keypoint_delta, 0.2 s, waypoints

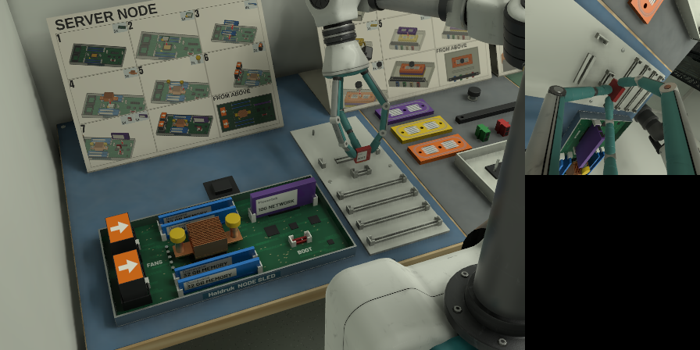R 171 676 829, 19 87 -46, 33 -50 -80, 18, tips 0 -7 195, 20 5 198, -17 3 198. Camera 1575, -1 66 75, 100 2 0

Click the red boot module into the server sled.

R502502501504493486494508510t500500500i482497494m518497494
